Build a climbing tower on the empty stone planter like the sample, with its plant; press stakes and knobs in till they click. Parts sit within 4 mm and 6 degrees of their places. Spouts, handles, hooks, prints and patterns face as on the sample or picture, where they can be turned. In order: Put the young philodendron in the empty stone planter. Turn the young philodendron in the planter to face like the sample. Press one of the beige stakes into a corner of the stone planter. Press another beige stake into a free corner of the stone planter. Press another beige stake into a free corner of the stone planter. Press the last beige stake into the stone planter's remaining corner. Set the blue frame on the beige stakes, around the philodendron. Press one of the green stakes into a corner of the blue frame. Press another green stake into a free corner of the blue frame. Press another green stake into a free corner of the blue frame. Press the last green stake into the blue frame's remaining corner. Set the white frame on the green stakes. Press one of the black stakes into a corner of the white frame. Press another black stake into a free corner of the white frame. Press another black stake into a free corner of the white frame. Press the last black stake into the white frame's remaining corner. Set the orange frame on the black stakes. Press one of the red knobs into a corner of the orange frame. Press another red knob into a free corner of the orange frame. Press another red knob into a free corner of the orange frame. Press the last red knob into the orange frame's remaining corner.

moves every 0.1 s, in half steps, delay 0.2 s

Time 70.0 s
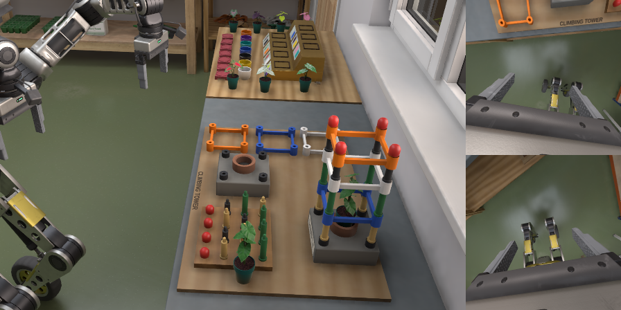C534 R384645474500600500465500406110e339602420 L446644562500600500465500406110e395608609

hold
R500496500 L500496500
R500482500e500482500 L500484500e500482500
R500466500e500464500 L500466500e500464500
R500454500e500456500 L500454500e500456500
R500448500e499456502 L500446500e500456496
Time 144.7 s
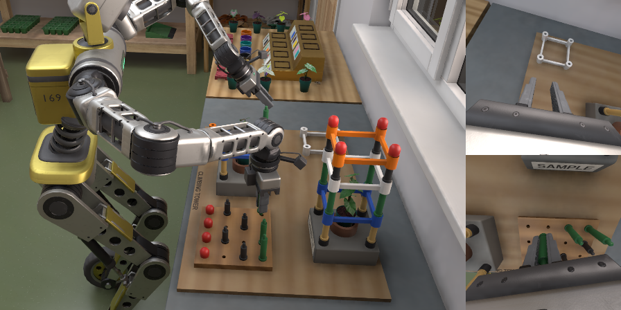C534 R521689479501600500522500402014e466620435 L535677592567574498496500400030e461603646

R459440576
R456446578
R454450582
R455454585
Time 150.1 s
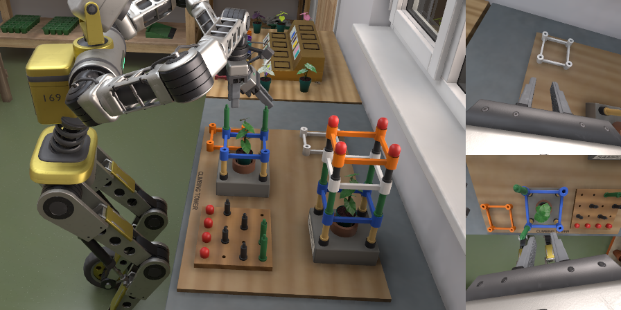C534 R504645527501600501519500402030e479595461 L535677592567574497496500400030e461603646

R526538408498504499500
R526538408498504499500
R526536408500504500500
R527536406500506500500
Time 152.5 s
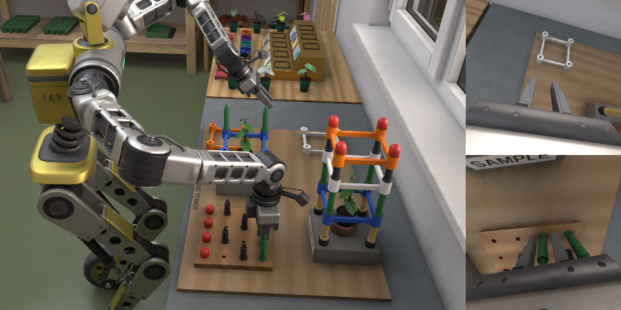C534 R522703461500600500508500400029e461624431 L535677592567574498496500400030e461603646

hold
R500498500
R500482500
R500464504
R501446521
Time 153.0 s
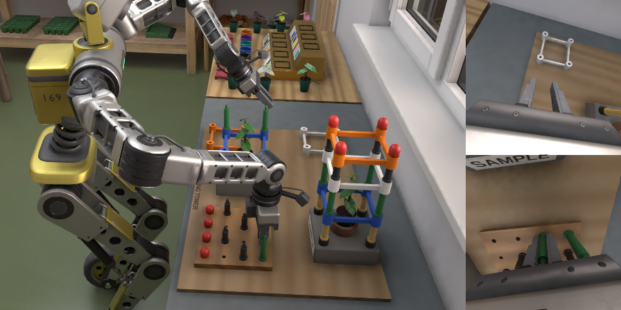C534 R522703461500600500508500400014e461624431 L535677592567574498496500400030e461603646

R502436537
R502432557
R502436571
R504440581
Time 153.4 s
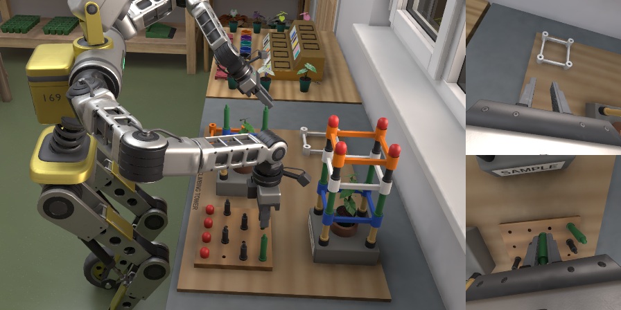C534 R522690467500600500508500400014e461622431 L535677592567574498496500400030e461603646

R505442583e536466534
R504446585500498500500
R503448587
R503452587
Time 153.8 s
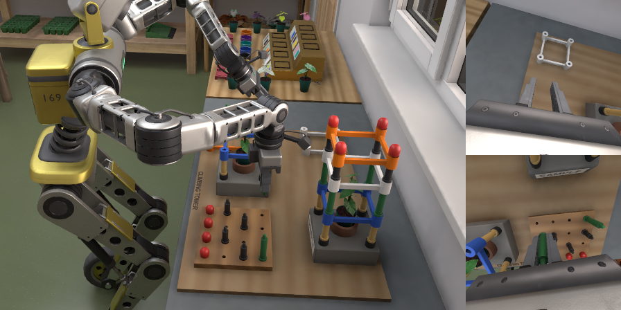C534 R523677484500600499508499400014e467616437 L535677592567574498496500400030e461603646

R505454588
R504460585
R503472578e528474550
R503490555
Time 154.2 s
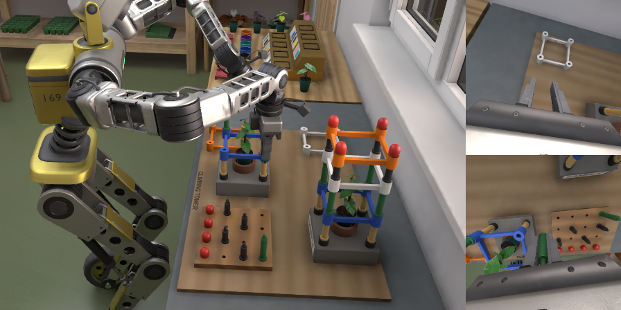C534 R524667504500600499509499400014e476610447 L535677592567574498496500400030e461603646

R503506533
R501508516
R500504504
hold
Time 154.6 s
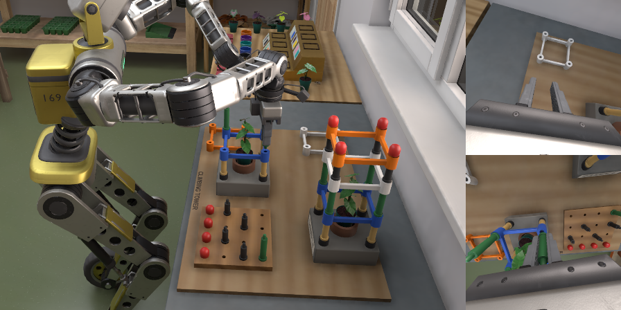C534 R525665514500600500509500400014e482607456 L535677592567574498496500400030e461603646

hold
R501508498
R501516498
R500518500
R500518500501500498500
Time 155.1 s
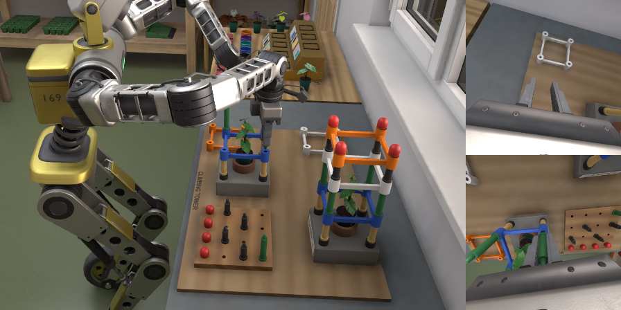C534 R525666514500600500509500400014e482607457 L535677592567574498496500400030e461603646

R500522500
R500526500
R500526500
R500536500
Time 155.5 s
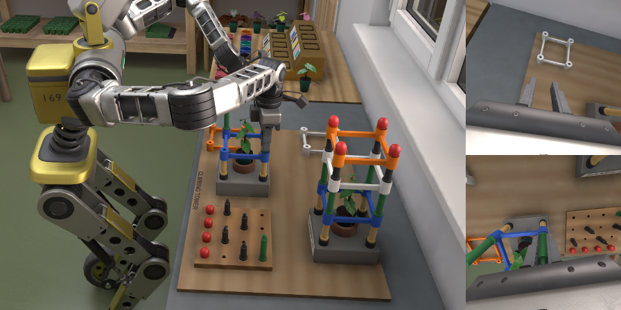C534 R525670514501600500509500400014e482609456 L535677592567574498496500400030e461603646

R501536498
hold
hold
R499520497
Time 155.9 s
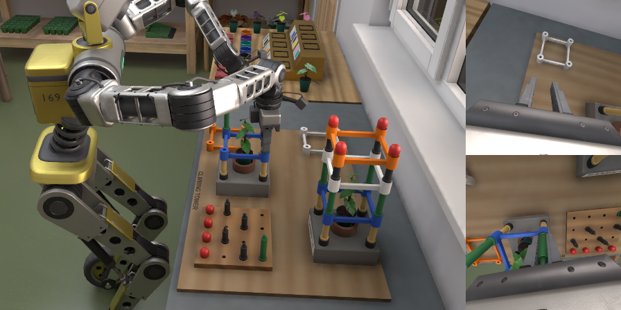C534 R525670515501600500509500400014e482609456 L534677592567574497496500400030e461603646

R499506497500500500500
R498502499
R500502500501500498516
R500500500
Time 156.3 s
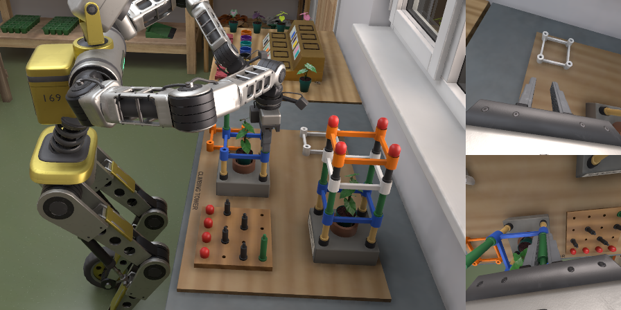C534 R525670514501600500509500400014e482609456 L535677592567574498496500400030e461604646

hold
hold
R500496500
R500478500
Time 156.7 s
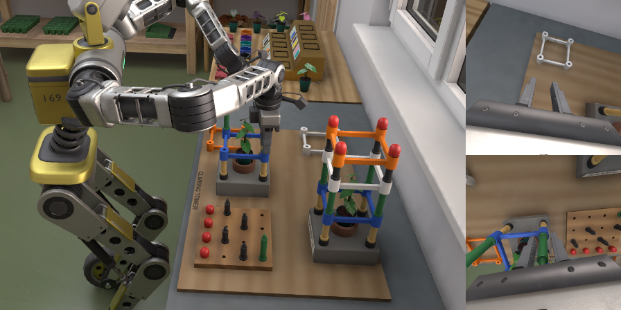C534 R525670514502600500509500400030e482610456 L535677592567574498496500400030e461603646

R500456500
R500430500e493468505
R499416497e490462506
R498426486499502502500
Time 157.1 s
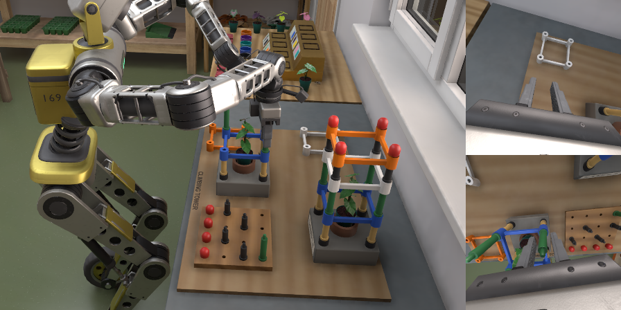C534 R525664514502600501509501400030e481608456 L535677592567574498496500400030e461603646

R499452470499504502500
R499484441500506500500
R497510413500510500500
R495530399500512500500
